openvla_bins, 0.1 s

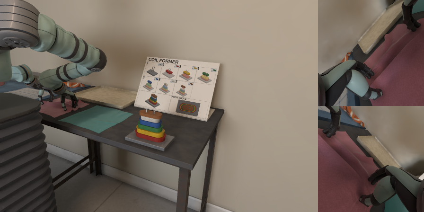R -474 7 1098, -3 94 35, 45 -30 84, 39, tips 12 13 104, 18 65 106, 3 65 105. L -636 -27 1174, -3 94 35, -45 30 -84, 38, tips 13 -14 105, 18 -64 105, 4 -65 105. Base. Camera 407, 3 -94 -34

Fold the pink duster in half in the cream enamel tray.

128 128 129 128 128 128 33 129 135 126 127 124 127 128 125 128 129 128 128 128 128 128 39 129 120 125 128 133 126 128 131 127 128 128 128
